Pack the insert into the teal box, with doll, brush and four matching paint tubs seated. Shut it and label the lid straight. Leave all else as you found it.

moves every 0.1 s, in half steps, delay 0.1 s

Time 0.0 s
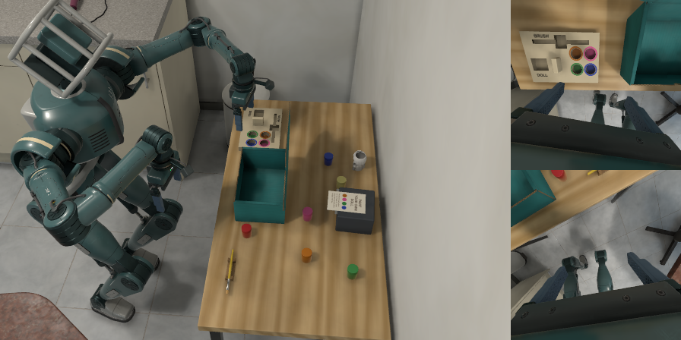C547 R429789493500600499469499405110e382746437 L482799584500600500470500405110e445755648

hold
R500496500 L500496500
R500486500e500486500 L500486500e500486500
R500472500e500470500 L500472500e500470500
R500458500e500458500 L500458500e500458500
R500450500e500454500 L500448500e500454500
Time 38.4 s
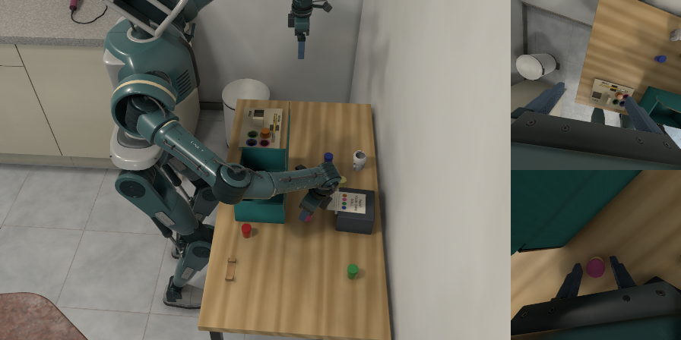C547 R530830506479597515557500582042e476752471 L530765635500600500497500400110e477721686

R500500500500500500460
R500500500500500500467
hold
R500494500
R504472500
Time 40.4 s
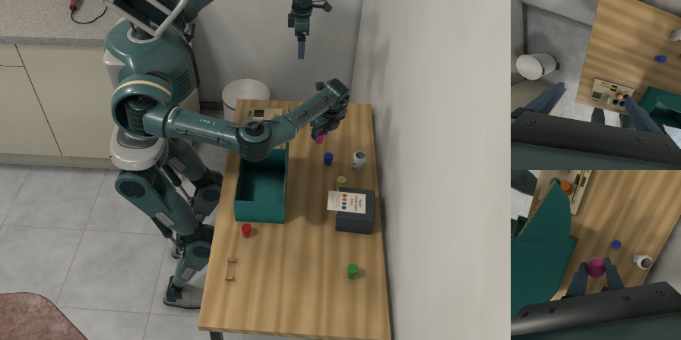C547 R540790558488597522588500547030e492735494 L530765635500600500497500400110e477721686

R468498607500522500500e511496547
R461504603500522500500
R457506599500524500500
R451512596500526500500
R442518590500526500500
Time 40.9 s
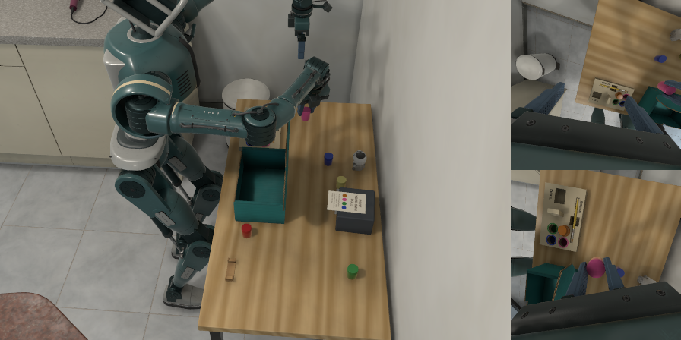C547 R530791585493597524596500527030e495735507 L530765635500600500497500400110e477721686

R434522583502526500500
R425532566502528500500e502504524
R419544542500530500500
R418554508500528500500
R424564479500524502500
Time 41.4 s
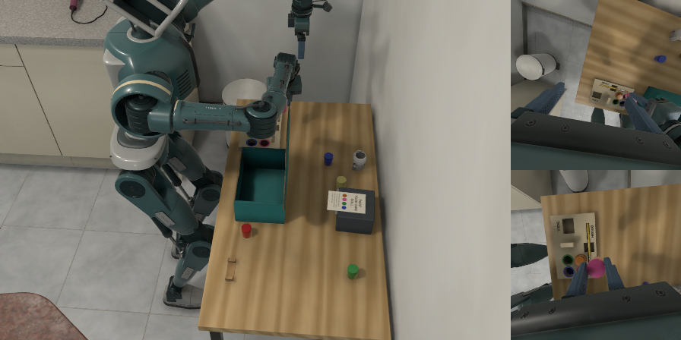C547 R510801599500597526600499503030e495738512 L530765635500600500497500400110e477721686

R441568456500518502500
R456568447500514500500
R471562454500508500500
R482554467e492520475
R493544480498502500500
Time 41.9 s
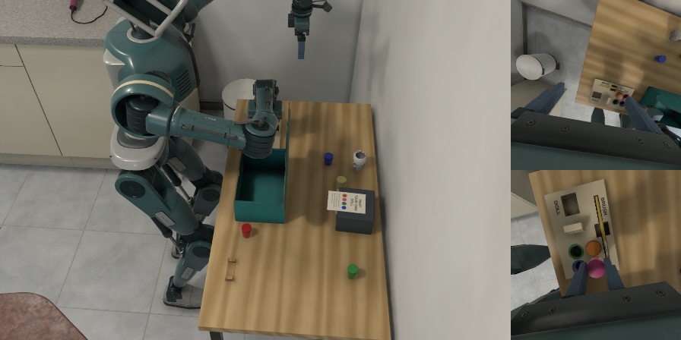C547 R499817588502597526600500493030e493745502 L530765635500600500497500400110e477721686

R497536490
R500522494
R502510498
hold
hold
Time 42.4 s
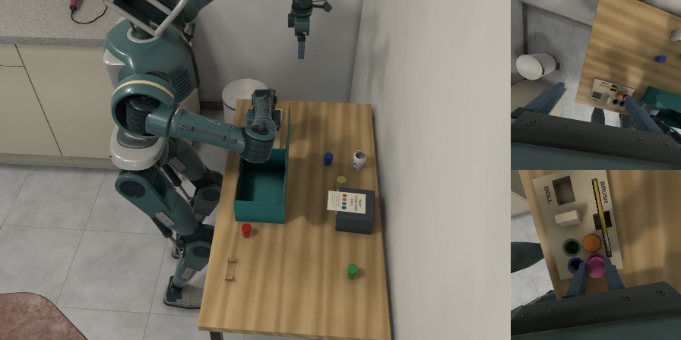C547 R499823587502597525600500492030e492748502 L530765635500600500497500400110e477721686

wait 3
R498502500
R498506500
R498510502
R500512502
R500512500
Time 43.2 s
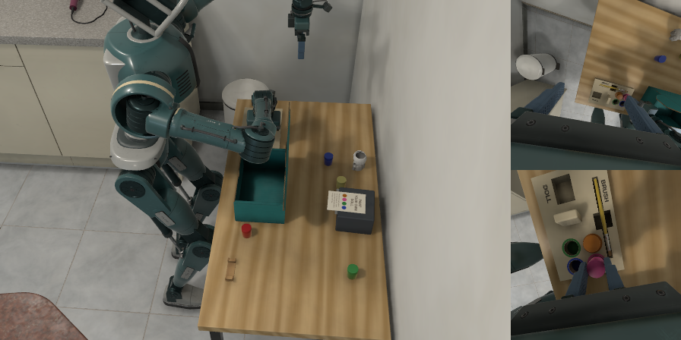C547 R499824587502597525600500492030e492749502 L530765635500600500497500400110e477721686

R498512500
R498512500
R500512500
R500512500
R500512500
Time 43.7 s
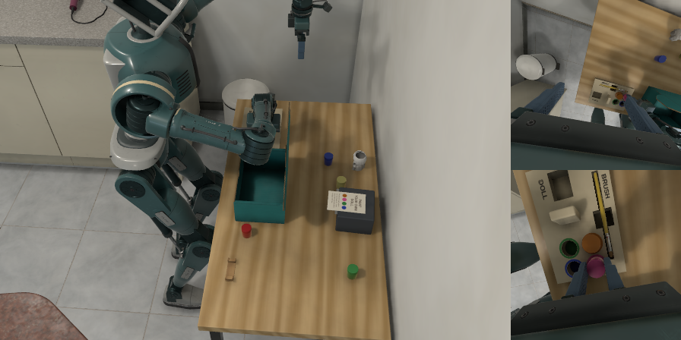C547 R498828587502597525600500492030e492751502 L530765635500600500497500400110e477721686

R500510502
R500510502
R500512500
R500500500
hold
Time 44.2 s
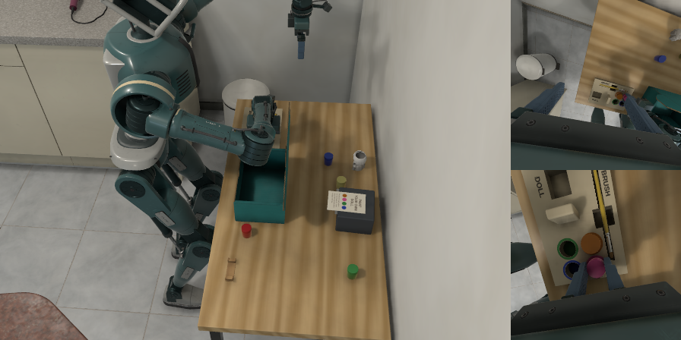C547 R499829587503597526600500492030e492752503 L530765635500600500497500400110e477721686

hold
hold
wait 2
R500500500500500500510
hold
hold
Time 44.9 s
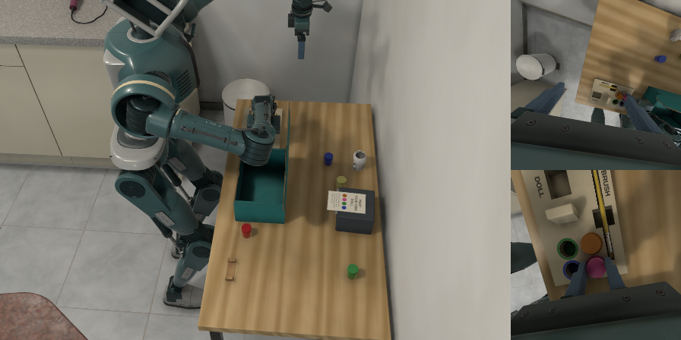C547 R499829587502597525600500492040e492752503 L530765635500600500497500400110e477721686

hold
R500498500 L500502498500500500460
R500478498 L507514479500506498460
R500452496 L515532455500516496460
R498434474502506500500 L523550432499524492460
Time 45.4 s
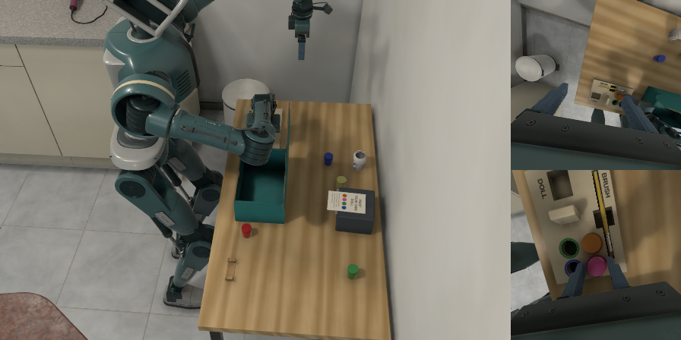C547 R498824587502597525600500492040e492749502 L531768631501600499492500400089e479722684

R494430444502510502500 L528560420497528490466
R490438419504516500500 L528566414497530490500
R487450405504520500515e465464398 L528566414497532490500e538524449
R486462397506522500500e450468391 L528566414497532488500e536524449
R488468395506522502500 L528564414495534488500e534528443
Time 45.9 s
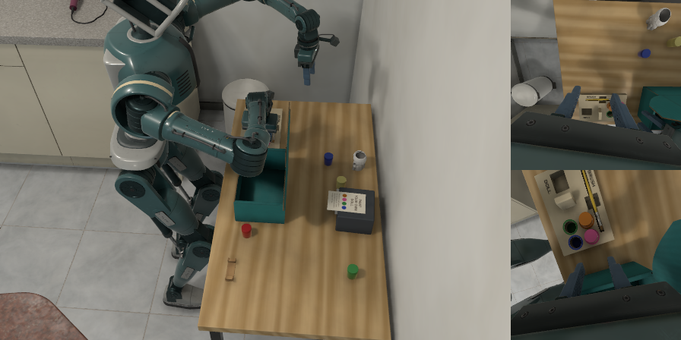C547 R496809567507596529597500477052e485740478 L539784609509599496465500406055e489729671

R490474392506522502500 L528566412495534488500
R492480390506522500500 L530566414495534490500
R494484390506524500500 L528566414495534490500
R498486390506526500500 L528564412495532490500
R502488388506526500500 L528564414493530490500
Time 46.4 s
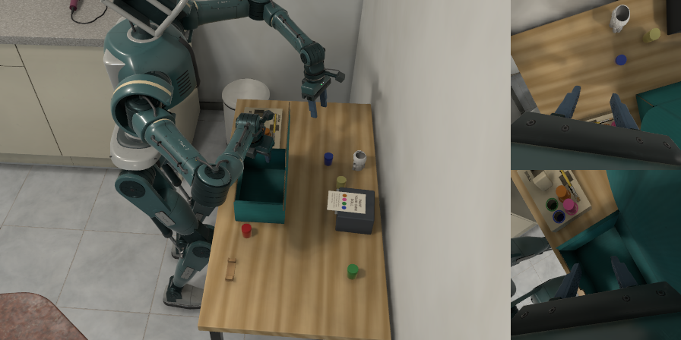C547 R494804538514594532590502457055e460736452 L546802586515598488439500421055e496739654

R504490387506526498500 L528566416493528492500e514536423
R508492387506526498500 L523560426494524494500
R512494387506528498500 L520550440496518496500
R520498388506528498500 L515542461498512498500
R526502390506530496500 L512534475498506498500
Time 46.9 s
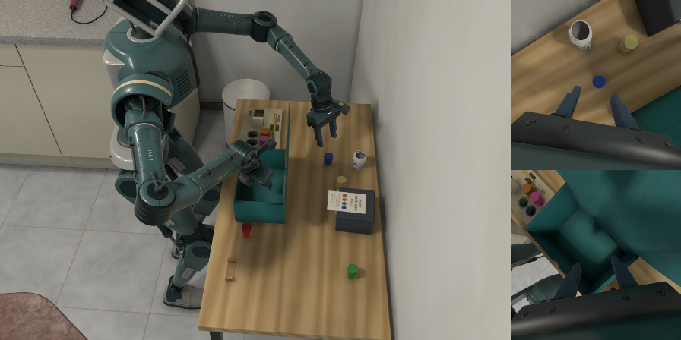C547 R496802509524591534577503436055e430734441 L551816569516597481424500435055e498747637

R532504391506530496500 L507522485498502498500
R540504393506530496500 L502512494
R549506396504530494500
R557510400504530494500
R565512405504530496500
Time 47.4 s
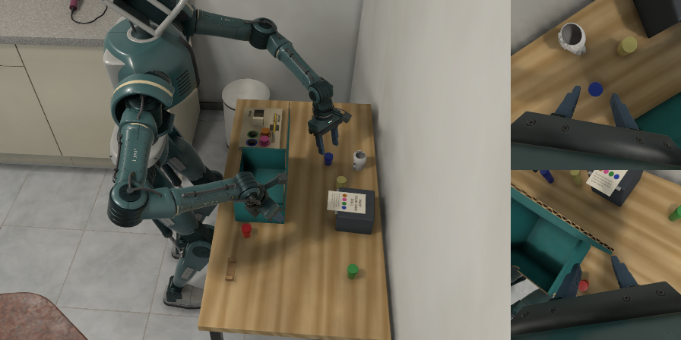C547 R507803481537588530557504418055e420733440 L552820567517597480424500435055e498750635

R576514412502530496500
R583516422500528496500 L502500500
R587520427500528496500e565506505
R594522435498528496500e577506512
R598524445498526496500e584506518
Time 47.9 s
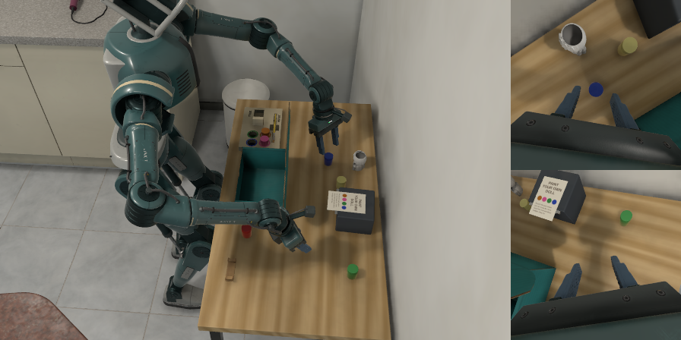C547 R528808460546587520535503406055e433735442 L552819567517597480424500435055e498749634

R601528455496522498500
R599532461496520500500
R586536474498516500500
R569538485498512500500
R548534495
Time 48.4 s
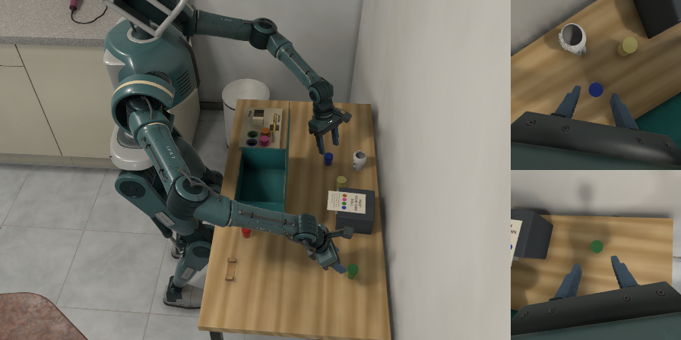C547 R552816451549587511519501402055e456740450 L552820567517597480424500435055e498750635

R532528500498502500500
R518520501
R510510501
hold
hold
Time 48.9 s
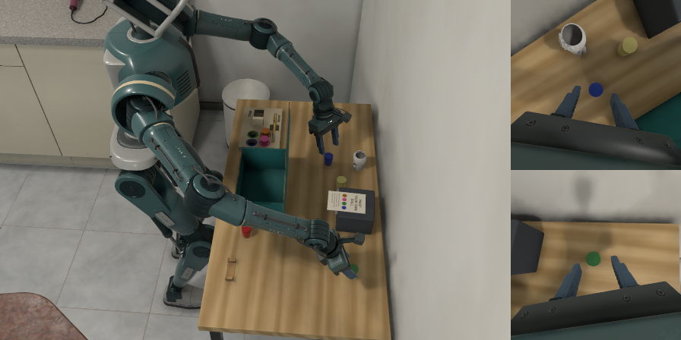C547 R556820450549587509518500402055e461744454 L552820567517597480424500435055e498750635

R500500500
hold
R500500500500502500500
hold
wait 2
L500516500
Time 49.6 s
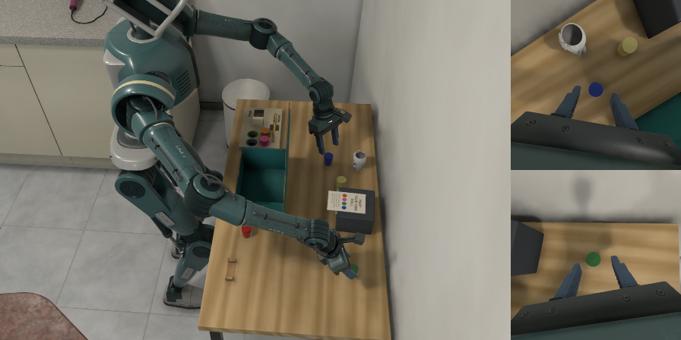C547 R557820450549587509518500402055e461744454 L552820567517597480424500435055e498750635

L500532498
L500540496
L504536496
L506532496
L504526496
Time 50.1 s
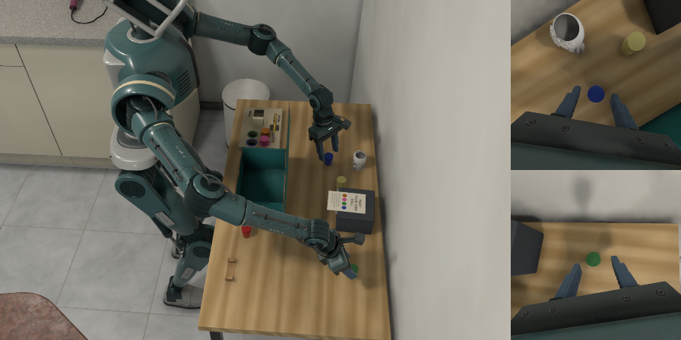C547 R556820450549587509518500402055e461744454 L553828566517597480424500435055e497755631

L502516498
hold
hold
L500498500500502500460
L500500500500502500460
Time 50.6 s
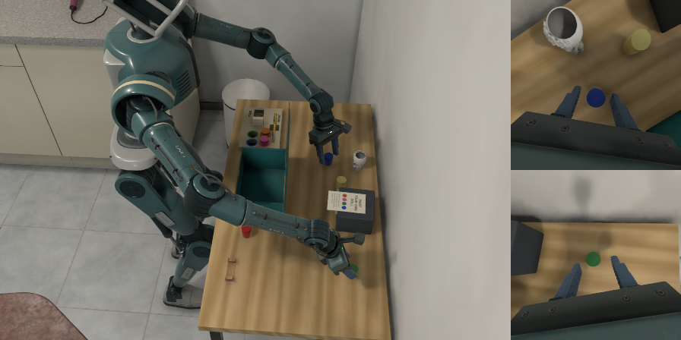C547 R556820450549587509518500402055e461744454 L553830566517597480423500436051e496756630

L500500500500500500460
L500500500500500500460
L500500500500500500467
hold
L498496502
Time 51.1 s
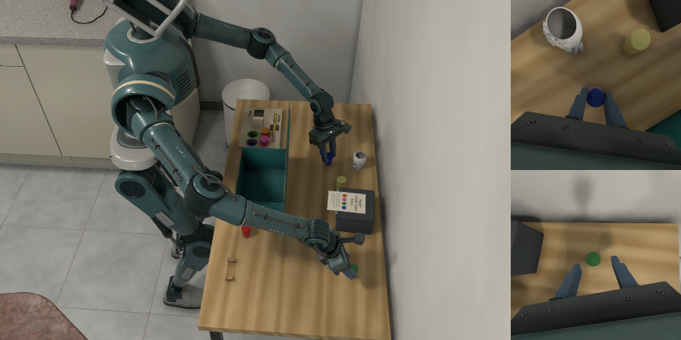C547 R556820450549587509518500402055e461744454 L553830566517597480423500436030e496756630

L493480511
L486462527e507472548
L472460556e504466582
L456468581
L443476592
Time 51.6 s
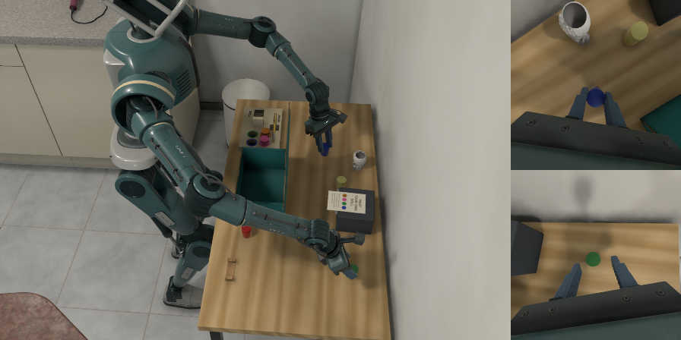C547 R557821450549587509518500402055e461743454 L548823576517597480423500436030e496750646

L436478589
L428476579
L417474566e464478589
L405476545e465478575
L397478520500498502500e472482554
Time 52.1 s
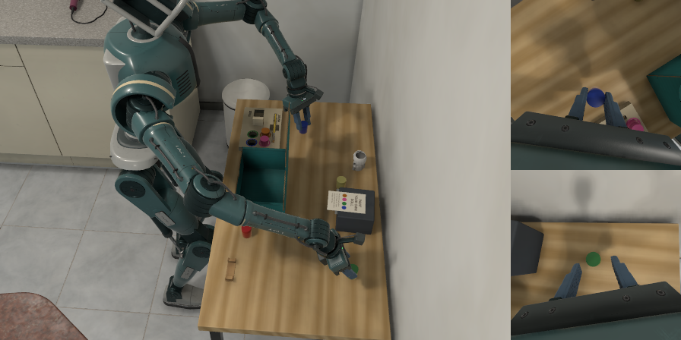C547 R557820451549587509518500402055e461744454 L527816595517596480423500436030e488745671

L393484496
L392492482
L392504474
L396514471
L408522475500502500500
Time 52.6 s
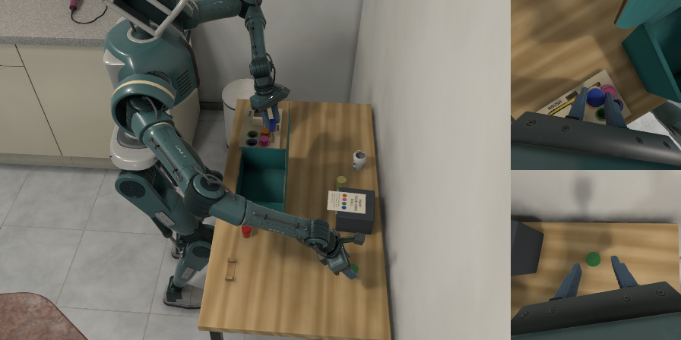C547 R556820450549587509518500402055e461743454 L500815590517597480424500435030e486747674

L426528481
L451530488e503524486
L471530494e501518490
L486518497
L494508498
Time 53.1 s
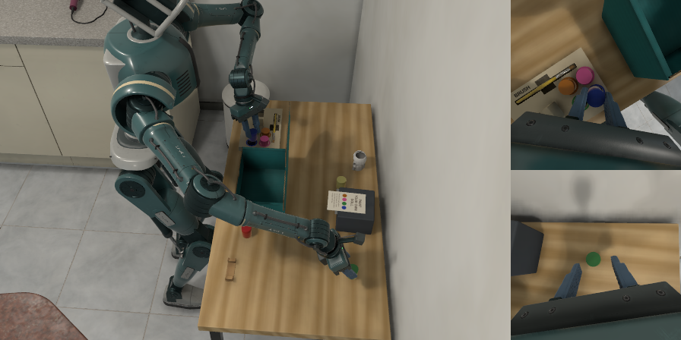C547 R557821450549587509518500402055e461744454 L488822588517597480424500435030e486753671

L498502500
L500502500
hold
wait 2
L500502500
L498506500
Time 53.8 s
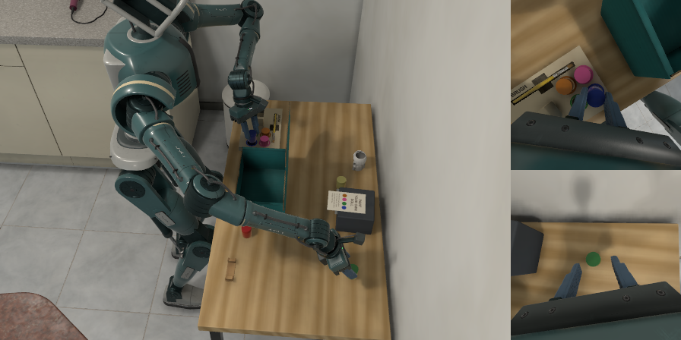C547 R556820450549587509518500402055e461744454 L487822587517597480424500436030e486753671

L498510498
L498512498
L498512500
L498512500
L500512500
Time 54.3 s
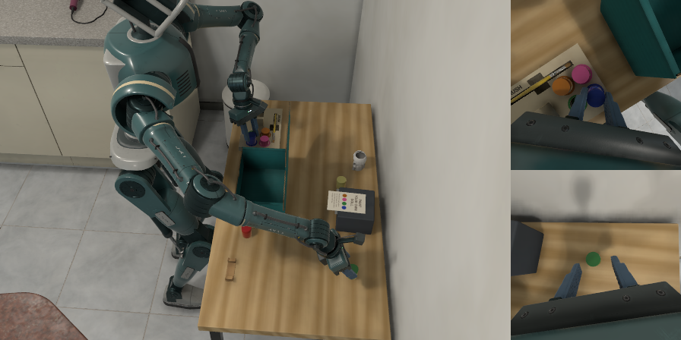C547 R556820450549587509518500402055e461744454 L487825587517597480424500436030e486755670

L500512500
L500512500
L500512500
L500512500
L500512500
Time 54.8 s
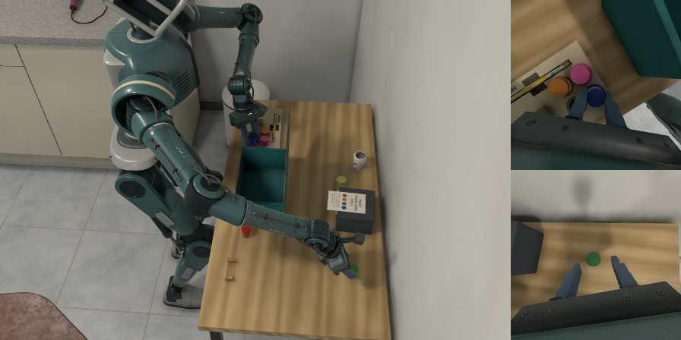C547 R556820450549587509518500402055e461744454 L487829587517597480424500436030e485757670

L500510500
L500500500
hold
hold
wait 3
R504514506
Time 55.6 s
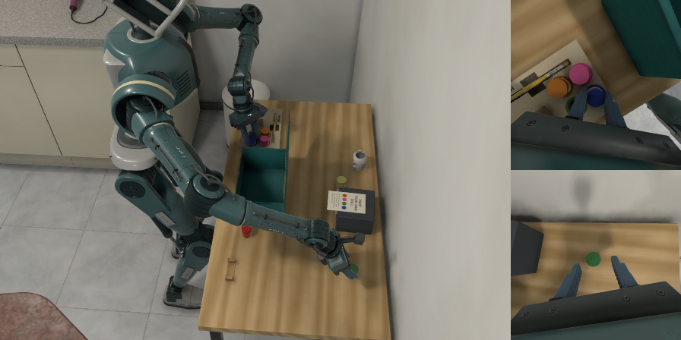C547 R556820450549587509518500402055e461744454 L487829587517597480424500436030e485757670

R509526511
R513532513
R515530509
R514526505
R512524503
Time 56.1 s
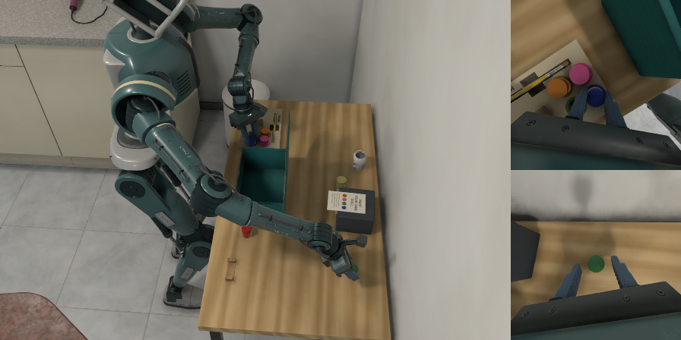C547 R560828453549587509518500402055e466748458 L487829587517597480424500436030e485757670

R508514501
hold
hold
R500500500500500500460 L500500500500500500510
R500500500500500500460
R500500500500500500460
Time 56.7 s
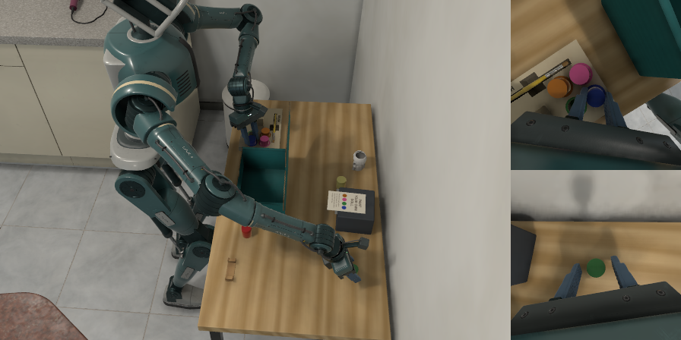C547 R561829453549587509518500402049e467750460 L487829587517597480424500436037e485757670

R500500500500500500460
R500500500500500500465
R500500500
R498496500 L500496500
R484480501500498500500 L502474500
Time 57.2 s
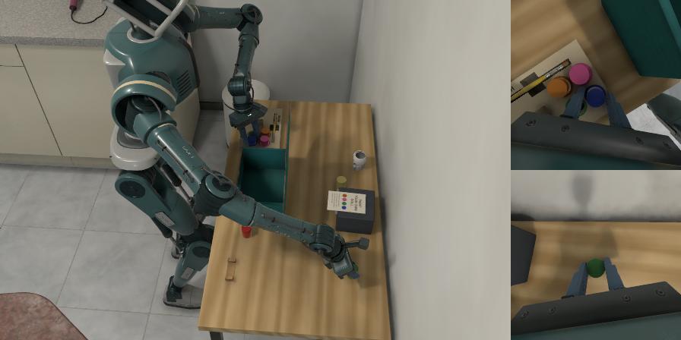C547 R561829453549587509518500402030e467750460 L487829587517597480424500436040e485757670

R464464503500496500500 L504452502500496500500
R432460505500494500500 L515448509502484504500
R405468513500490500500e411454438 L525460518504472506500
R391476520500486500500e404460445 L534474522507464508500
R390478526502482500500e400470455 L534484520507462510526
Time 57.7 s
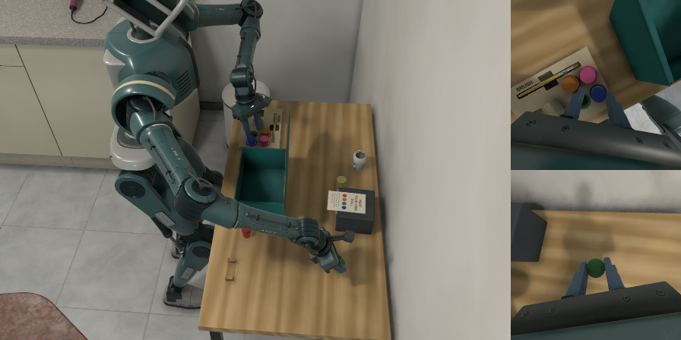C547 R545822455549587511523500403030e448740447 L491819590516597484433499426040e486752672

R394474534502480500500e405478467 L535488517505462510500
R397472542500478502500 L533492516505462512500
R404468553500478502500 L533492516505462512500
R410466565500476500500 L533494514503462512500
R421462576500474500500 L535494511503464512500
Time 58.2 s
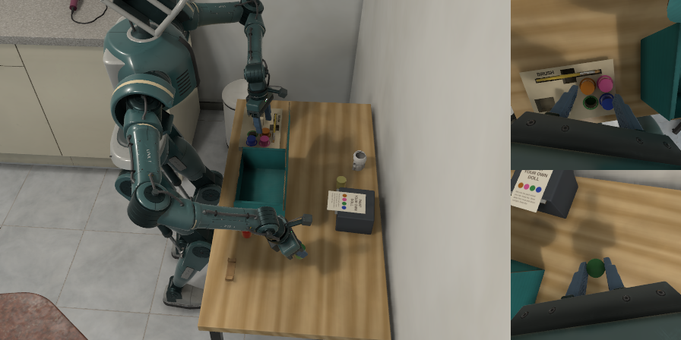C547 R518814466546587520540500408030e425735440 L500816594510599494463498407066e487750671

R434460585500474502500 L535496510503464512500
R449462594500476502500 L533496508503464512500
R457464601500476500500 L533496508501462512500e507494491
R468468605500478500500 L532498506501464514500
R476470608502478500500 L534498502499464514500
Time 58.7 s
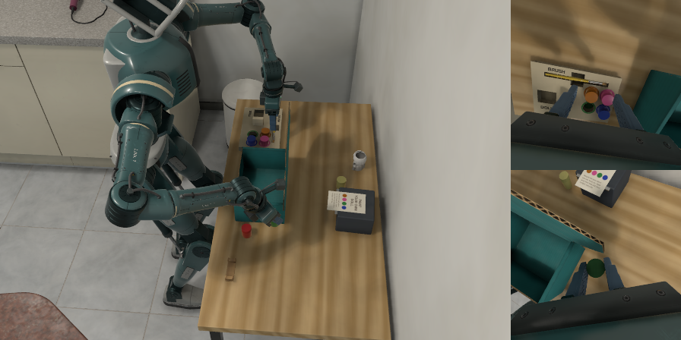C547 R503805490540587529559500419030e419734440 L508815596500600497496497400066e488750669

R482476612502480500500 L534496500499464514500
R486480613500482500500e571504505 L532498500497464512500
R488484613500484502500e587502514 L532498496497464512500
R492488613500486500500e596502519 L532500494495464514500
R492496615502488500500e604506530 L533498492495464514500
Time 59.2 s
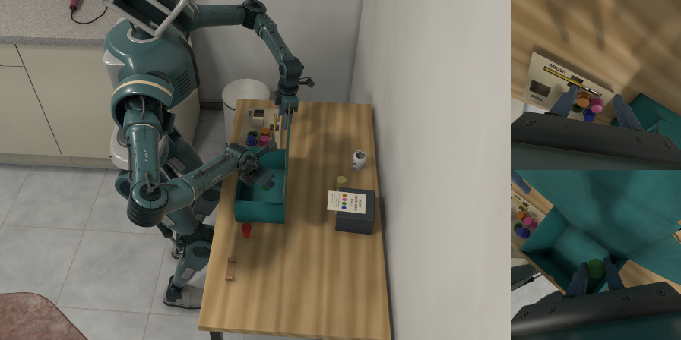C547 R499799519535587535571500430030e438735443 L517814596489599494529497404066e490751665

R492498615502488500500 L533498490495464512500
R490504613500490500500 L533498488495464512500
R490508613500490500500 L533498488493462513500
R490512613502492500500 L533498486491464511500
R488514613502492500500 L535500483491464511500
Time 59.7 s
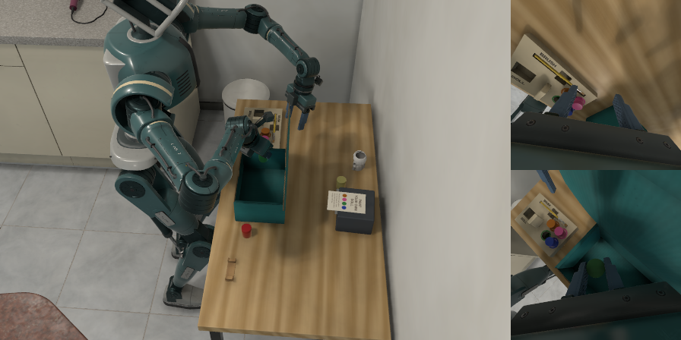C547 R498800549531587539578500437030e467740458 L526814593480597483559498419066e491753661

R486520611500494500500e589532594 L535500481491464511500
R484526609500494500500e580530602 L537498479491464509500
R484530605500494500500 L535498479489464509500
R479536604 L534498477489464509500
R479542602502496500500 L536500477488462507500
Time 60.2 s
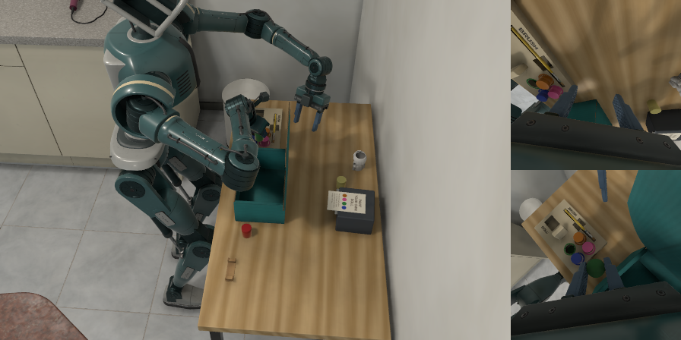C547 R494806577529587540581500441030e486749484 L535814588480592467582498443066e492756656

R477548594 L538500477488462507500
R479546574 L536500475488464505500
R484540553 L538498475486464503500e501504492
R490536533 L538500475486464503500
R493532519 L538500475488464503500
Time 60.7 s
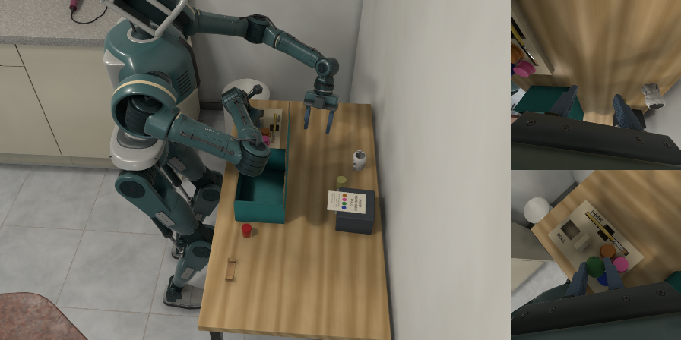C547 R489818597529587541582500442030e489761503 L545813582488587452596498474066e492758653

R497520510e499508514 L538500473488462503500
R498510504 L540500473488462501500
L540500473488462501500
L540502473488464499500
L542502475488464499500
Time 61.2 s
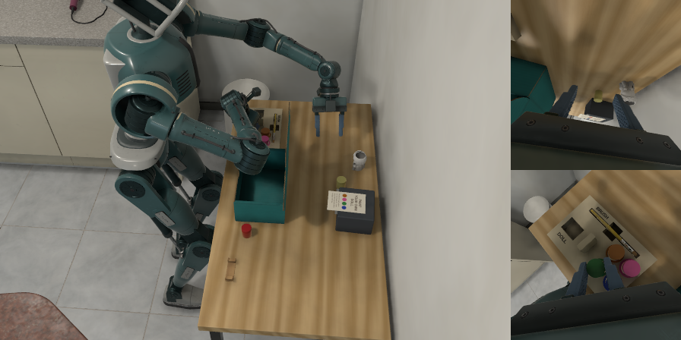C547 R488822599528587541582501442030e489762504 L555813575505581442600499507066e492760650

L542502475488462499500
L544502473488462497500
L542504475490462497500
L538506477492466497500
L533506480494472496500e505498482
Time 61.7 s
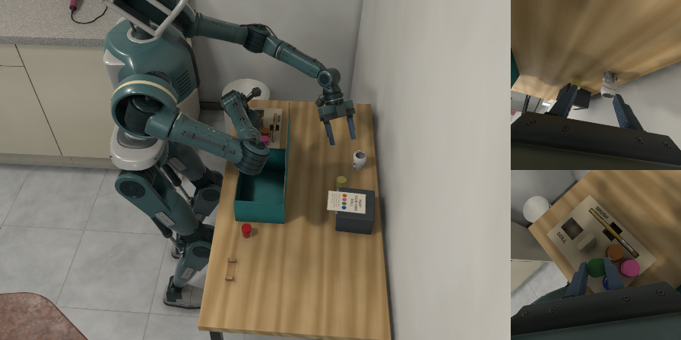C547 R489822599528587541582501442030e489762504 L566814568527575439592500540066e492763645

L529506484494476496500
L527506484496480496500
L523510484496484498500
L519512485498488498500
L513508489500492498500
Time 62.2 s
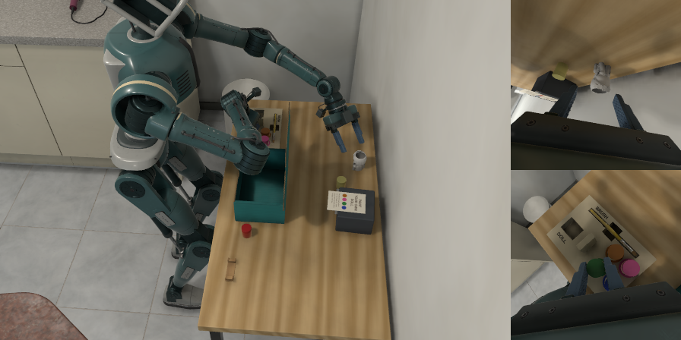C547 R489822599528587541582500442030e489762504 L573817564539571442583501556066e493763639

L508504493500496498500
hold
hold
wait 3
R500502500
R500506500
